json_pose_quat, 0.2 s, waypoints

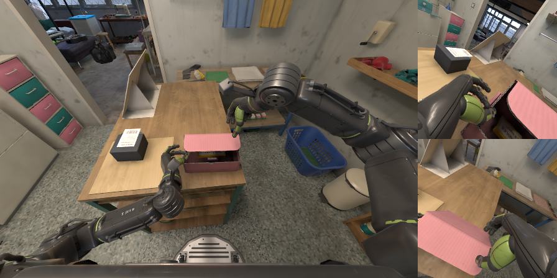R 454 -83 233, -7 18 -98, 100 6 -6, 55, tips 15 12 124, 24 82 125, 6 81 126, -10 40 66, -22 39 60. L 438 103 108, 79 -47 -40, -51 -86 0, 19, tips 16 -31 125, 24 -83 126, 7 -48 126, -10 -42 60, -22 -40 55. Base. Head 0 48. Camera 101 0 563, 67 0 -74, 0 -100 0
{"right": {"position": [0.454, -0.083, 0.233], "rotation": [0.091, -0.683, -0.723, -0.041], "gripper": 0.055, "thumb": [0.015, 0.012, 0.124], "index": [0.024, 0.082, 0.125], "middle": [0.006, 0.081, 0.126], "ring": [-0.010, 0.040, 0.066], "little": [-0.022, 0.039, 0.060]}, "left": {"position": [0.438, 0.103, 0.108], "rotation": [0.143, 0.806, -0.222, 0.529], "gripper": 0.019, "thumb": [0.016, -0.031, 0.125], "index": [0.024, -0.083, 0.126], "middle": [0.007, -0.048, 0.126], "ring": [-0.010, -0.042, 0.060], "little": [-0.022, -0.040, 0.055]}, "base": [0.000, 0.000, 0.000], "head": [0.000, 0.838]}

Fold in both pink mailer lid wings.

{"right": {"position": [0.456, -0.046, 0.224], "rotation": [0.060, -0.684, -0.727, 0.023], "middle": [0.006, 0.081, 0.125], "little": [-0.021, 0.039, 0.059]}, "left": {"rotation": [0.144, 0.806, -0.222, 0.529], "gripper": 0.004, "thumb": [0.016, -0.033, 0.123], "index": [0.023, -0.082, 0.126], "middle": [0.006, -0.044, 0.124], "ring": [-0.010, -0.041, 0.059], "little": [-0.021, -0.040, 0.055]}}
